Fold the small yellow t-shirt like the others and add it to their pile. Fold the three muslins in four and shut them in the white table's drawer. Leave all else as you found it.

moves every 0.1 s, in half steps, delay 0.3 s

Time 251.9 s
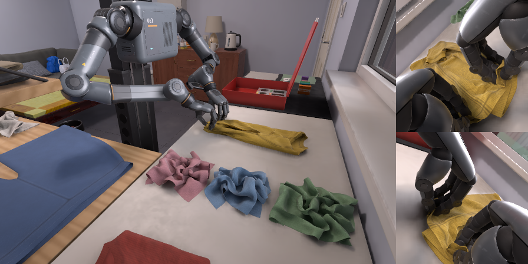C528 R517603458518598500598482502000t518544620i525559624m506558624r487555622e400552429 L530605480506600493434509575000t518454619i525442624m506443623r487445621e527558591

L503508501
Rt504526486r500498500
hold
hold
Lm500509496
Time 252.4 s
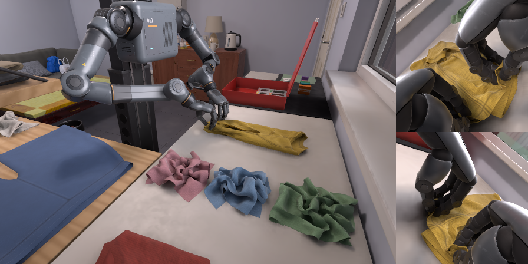C528 R517603458518598500598482502000t518544620i525558625m506557624r487553621e400552429 L530605480506600493435509575000t518454619i525442624m506444623r487447621e527558591

hold
Lr500501500
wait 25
R500490493 L504490500502500499500
R503474489500500500500 L507474500499500498500
R503464486 L508462498
R503460489501500497500m500489495 L504460500499500498500
R503460489 L505460501498498497500
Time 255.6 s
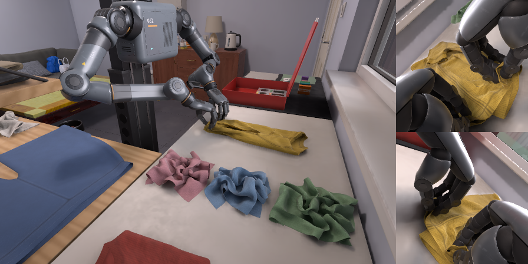C528 R518601457518598500598482502000t518544620i525559625m506557624r487552621e400550428 L531603480506600493435510575000t517454619i525441624m506444623r487447621e527557592

R503460489 L506460499
R503462489t504526486i498478491 L506462499498500497500
R503464489501500497500 L506464499e513488499
R501476495i498478490m500489495r500499500 L503478501e511490498
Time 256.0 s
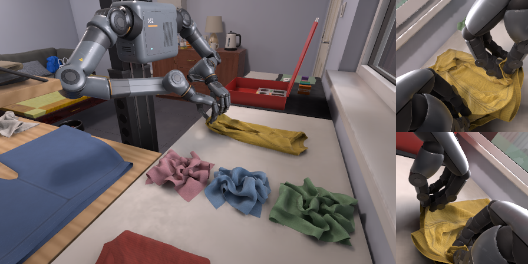C528 R518592455519598500598481502000t518544620i525558625m506557624r487552621e400546424 L532594480508599491434512574000t518454619i525441624m506444623r487447621e529556591

Rt504527485m500488495
Rr500499500 L500500500
Ri498478490r500499500
hold
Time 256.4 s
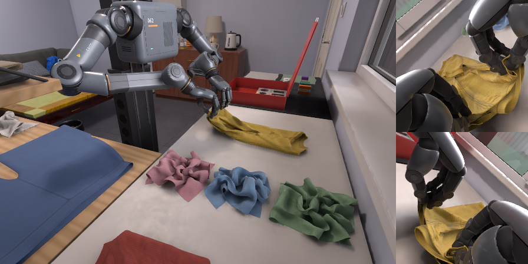C528 R519587454520598501598479502000t517544621i524558625m506557625r487552621e400543422 L533589480509599490434513574000t518454619i525441624m506444623r487447621e531554591

Rt505528485
hold
R500502500
Rm500488494r500499500
Ri498477490
hold
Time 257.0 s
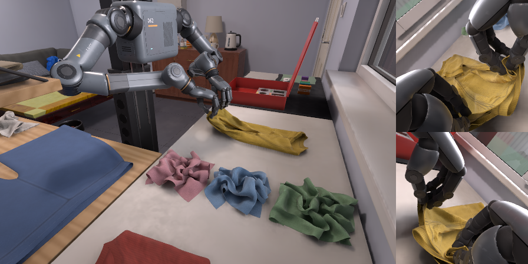C528 R519587454521598501598479502000t517545621i524558625m506557625r487551621e400543422 L533589479509599490434513574000t518454619i525441624m506444623r487447621e531554591

hold
R513486494497502499500t505529484i498477489m500487494 L512486493501500497500
R528474488495502499500r500499500 L526474485501500495500
R535470484493500500500 L531470481500500493500
R536472486493500500500 L531472481500500493500
R534470487493502500500 L530470484500500493500
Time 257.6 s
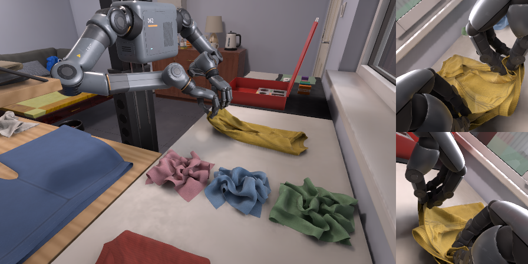C528 R521585453521598499598479502000t517544621i524557625m506556625r487550621e403543421 L535587478511599490435514574000t518454619i525441624m506444623r487447621e532553589

R534470487493502500500 L530468484500500493500
R534470487492500498500 L529470482500500493500
R534472487493500497500 L531472481500500493500
R535474484495500496500 L532474483499500494500e517484482
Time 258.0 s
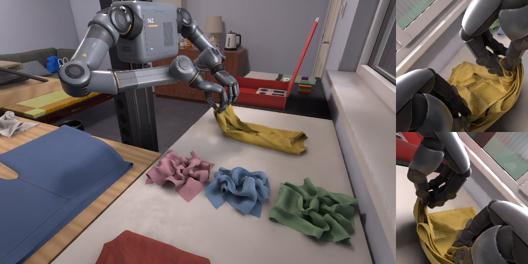C528 R528579449521598494598479502000t517544621i524557625m506556625r487549621e411543419 L542580474516598491436517575000t518454619i525441624m506444623r487447621e535551585

R535476484497500495500 L532476483499500494500e518484487
R536478483497500495500 L535478484499500494500e513486487
R536478483497500495500 L534476482496500493500e512488488
R535478484497500495500 L534478482496500493500
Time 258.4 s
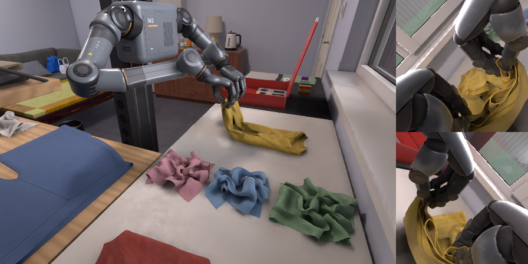C528 R536573446523597490597477503000t517544621i524557625m506556625r487549621e418542417 L549574470521597491436521574000t517454619i525441624m506444623r487447621e539548581

R535478484499500494500 L535478484496500493500t504477488
R536478483499500494500 L534476482497500495500
R536480483497500495500 L535480484497500495500
R538486482497500495500 L536486483498500492500t504477487i498521491m500509496
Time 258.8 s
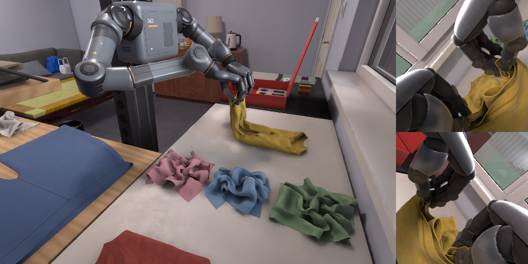C528 R544567442527596488596473504000t517544621i524557625m506556625r487549621e424542416 L557569466525596489438525574000t517454619i525441624m506444623r487447621e541546578

R541494482497500495500e529494499 L538494482498500492500
R541496482 L539496479497500495500
R541496480500502496500 L539496479497500495500t504476487
R541498482499500494500 L539496479497500495500r500501500
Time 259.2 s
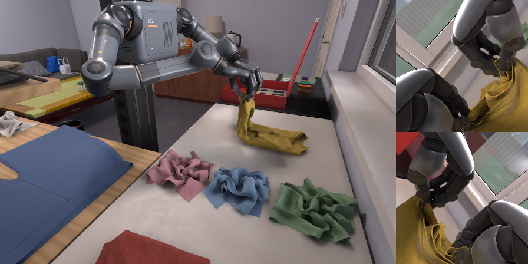C528 R552564438530594486595470504000t517544621i524557625m506556625r487549621e431541416 L565565462530595487439529573000t517453619i525441625m506444624r487447621e543544576

R537498485497500495500 L535496481497500495500i498522491
R523498488 L522498489m500510496e505490492
R507498496 Li498522490
Lt504475486i498522490m500510495r500501500
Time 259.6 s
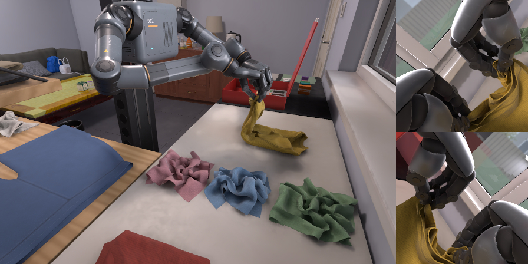C528 R562563433533593485594467505000t517544621i524557625m506556625r487549621e438540417 L573564457533593485440533573000t517453620i525441625m506444624r487448621e544542572

Lm500510495
hold
hold
hold
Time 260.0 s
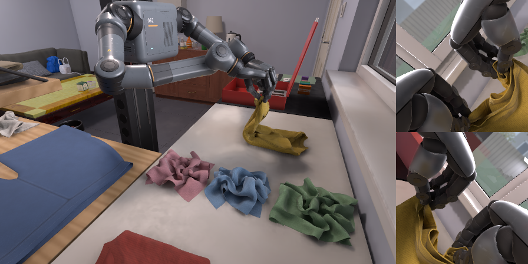C528 R564563432534593485594466505000t517544621i524557625m506556625r487549621e438540417 L575564457534593485440534573000t517454620i525442625m506444624r487449621e544541572

R511508496499500498500 L513506494499500498500
R523514488498500497500 L523514488500498496500
R530518484500500496500 L528518485499498494500
R530518484500500496500 L529518487497500495500
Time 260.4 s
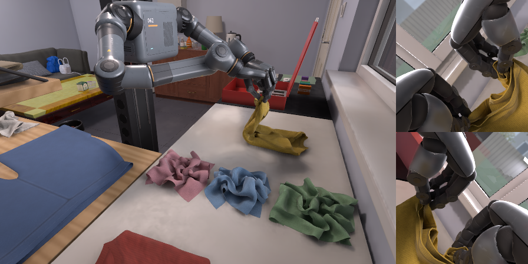C528 R564563432534593484594466504000t517544621i524557625m506556625r487549621e439541417 L576564456534593484440534573000t517454620i525442625m506444624r487449621e544542572

R528516488497500495500 L528518488498500497500
R528516488497500495500 L528516488498500497500
R527518486497500495500 L527516486497500495500
R528518485497498495500 L527518486
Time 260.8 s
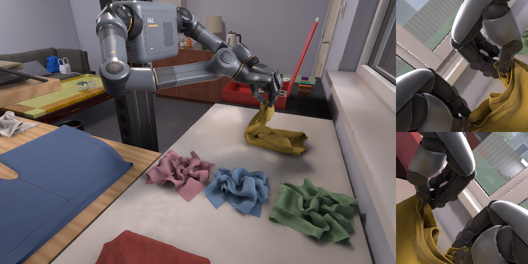C528 R570567429537592484593464505000t517544621i524557625m506556625r487549621e443542419 L582568453538591484441537572000t517454620i525442625m506444624r487449621e544542569

R529518487500498496500 L527518486500500496500
R528516485500500496500 L528518488499500494500
R525520487497500495500 L525522487497500495500
R522524487497500495500 L525526487498500497500e498502485
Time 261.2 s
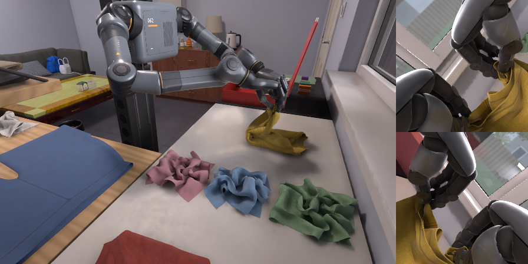C528 R577571426540590482592460506000t517544621i524557625m506556625r487549621e447544422 L588572450540590483442540571000t517453620i525442625m506444624r487449621e543543566

R523526488500500496500 L525526487498500497500e498502485
R524526486500500496500 L526526489497500495500e495504484
R524526486497500495500 L523528488497500495500
R522526487497500495500 L523528488
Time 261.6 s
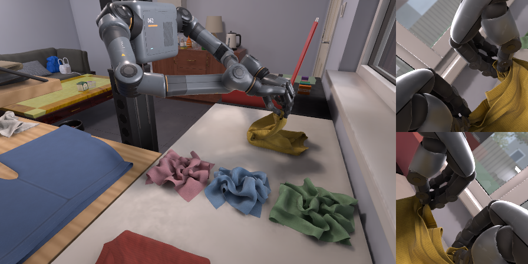C528 R583576422543588481590458507000t517545621i524557625m506556625r487549621e452546425 L594577447543588482443542571000t517453620i525442625m506444624r487449621e542544562

R522526487497500495500 L523526488498500497500
R522526487 L523526488497500495500
R519524489498502497500 L520524490
R515522491 L515524491498500497500
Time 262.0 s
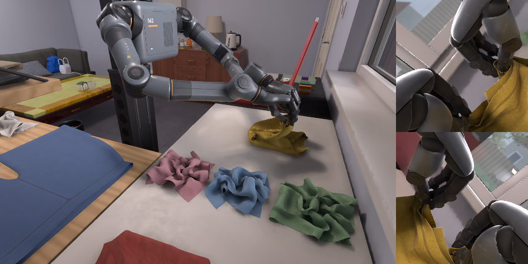C528 R588582419546587480589455508000t517545621i524557625m506556625r487549621e456547429 L600583445546587480445545570000t517453620i525442625m506444624r487449621e540545557

R512522493500500496500 L512522493498500497500
R512522493 L513522494498500497500
R511522491498500497500 L512522493498500497500
R511518491 L512520493
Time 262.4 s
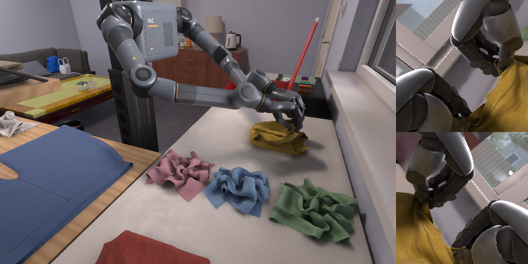C528 R592587417548585479588453507000t517545621i524557625m506556625r487549621e460549434 L604589442548585479446548570000t517453620i525442625m506444624r487449621e538546553

R507512496499500498500 L507512496499500498500
hold
hold
hold
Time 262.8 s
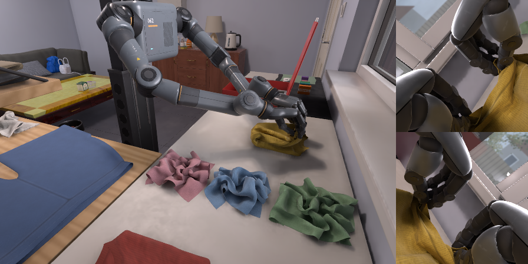C528 R595592415550584478587451508000t517545621i524557625m506556625r487549621e464549437 L607593441550584478447549569000t517453620i525442625m506444624r487449621e536547549

hold
hold
R503508498 L502508499
R505516497 L506514499
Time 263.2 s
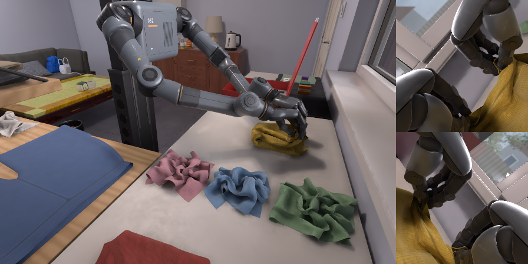C528 R595592415550584478587451508000t517545621i524557625m506556625r487549621e464549437 L607593441550584478447550569000t517453620i525442625m506444624r487449621e536547549

R507518496 L507514496
R507516496 L507514496
Rt503521490i499482492m500490495r500502500 Lt503483492i499517493m500507497r500498500
Rt501505499i499492497m500496498r499506500 L502502499t501498500i499508497m500502499r500495500
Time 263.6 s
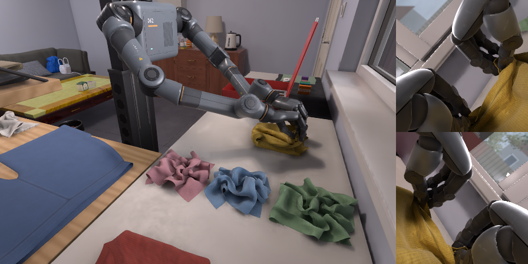C528 R596595414550584478587451508000t517545621i524557625m506556625r487549621e466549439 L608596440550584478447550569000t517453620i525442625m506444624r487449621e535547547

R500498500t500493502i500499499m500501499r499508500 Lt500509503i500502499m500499500r499494500
Rt500491502i500500499 Lt499511503i500501499m500498500
R500500500t501492502 Lt499511503r500497500
Rt500494501i500503500m500502500r500503500 Lt500508501i500498500m500497500r500496500
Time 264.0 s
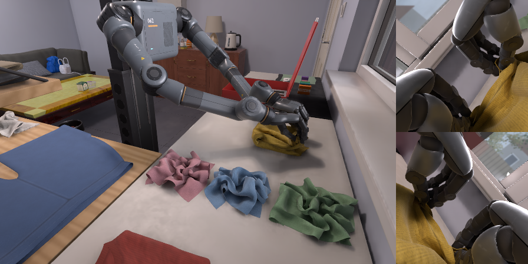C528 R596596414550584478587451508000t516542622i524556625m506556625r487554621e467549440 L608597440550584478447550569000t517456621i525441625m506444625r487445621e534547546

Ri500503500m500503500r500503500 Lt500503500
Rt500499500m500502500 Lt500501500
hold
Rt500498500i500503501m500503500r500502500 Lt500502500i500497500m500497500r500498500
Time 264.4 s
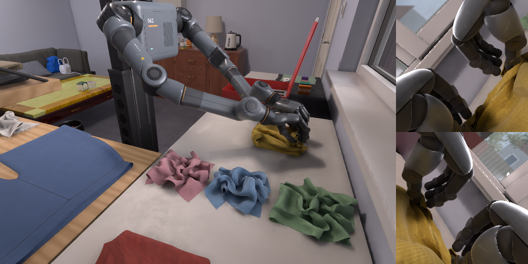C528 R596596414550584478587451508008t517534624i525559624m506559625r486559621e467549440 L608597440550584478447550569009t517467623i525441624m506441624r486440621e534547546

Rr500502500
Ri500502500m500502500
Lr500499500
Rt500498500i500502500m500501500r500502500 Lt500503500i500497500m500498500r500497500
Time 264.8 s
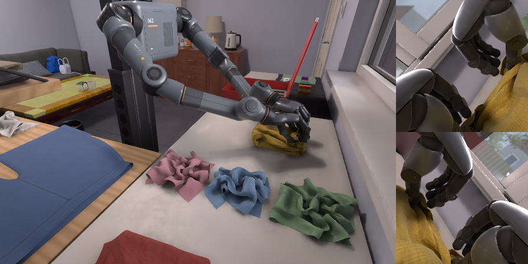C528 R596596414550584478587451508012t517533624i525562625m506562624r486561621e467549440 L608597440550584478447550569013t517468623i525439624m506438624r486438621e534547546

Rt500497500m500502500r500503500
Ri500502500m500502500 Lt500502500
hold
R500498500
R503492498498500497500 L504492500499500498500
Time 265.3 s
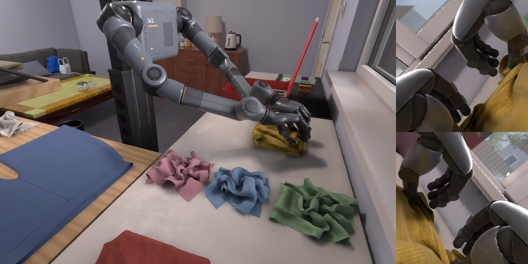C528 R596596414550584478587451508017t517530624i525564625m506564625r486564621e467549440 L608597440550584478447550569018t517471623i525436624m506436624r486435621e534547546

R510484497497500495500 L508484498499500494500
R511482496498500492500 L510482497498500492500
R511482496498500492500 L510484497496500493500
R509484495496500493500 L510482497497500495500
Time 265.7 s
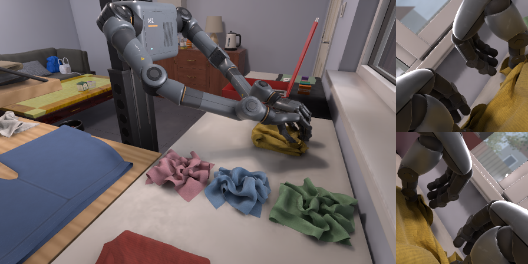C528 R597594413551583477586449509018t517529624i525564625m506564625r486565621e467549441 L609595440552582478448551569019t517471623i525435624m506436624r486435621e534547546

R510478497496500493500t500499500i500501500m500501500r500501500 L508480498499500494500t500501500i500499500m500498500r500499500
R501474495499500498500 L506474506499500498500
R495468491501500502500t500498500i500502500m500502500r500502500 L503468512t500502500i500498500m500498500r500498500
R489466490502500503500m500502500 L500466516502500503500e523490530
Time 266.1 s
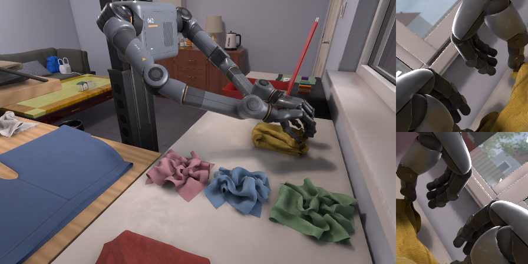C528 R600590412556579475583445510019t517529624i525565625m506564625r486565621e469549443 L611591439556579476451555568019t517471623i525435624m506436624r486435621e535546545

R489468490503500505500t500498500i500502500m500502500r500502500 L498466513t500503500i500498500m500498500r500498500
R489468490503500505500t500498500i500502500m500502500 L499464514502500503500r500498500
R490468492502500503500 L499468514503500505500
R495480496 L500480507
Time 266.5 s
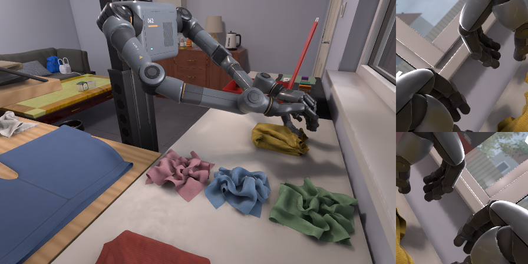C528 R598583410554581476584447509023t516527624i525567625m506567625r486567621e465546435 L612584442555580476450554568023t516473623i525433624m506433624r486433621e539545551

hold
R500500500
hold
R494500501501500502500t500498500i500502500m500502500r500502500 L496498505498500501500t500502500i500497500m500498500r500498500
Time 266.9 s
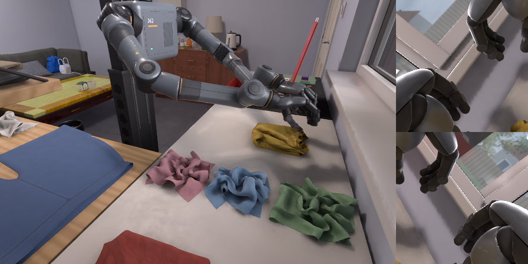C528 R597578409553582477585448509026t516526624i525568625m506568625r486568621e464543431 L612579444553582478449552569026t516475623i525432624m506432624r486432621e541543554

R467498503505498504500r500503500 L476496522499502505500
R439498507508496509500 L454496540500506512500t500503500i500497500m500497500r500497500
R425498510511494510500t500497500i500503500m500503500r500503500 L440496548501506513500t500503500i500497500m500497500r500497500e511500573
R425498510511494510500i500502500m500502500r500501500 L439496546499506514500t501503500m500497500e509496569
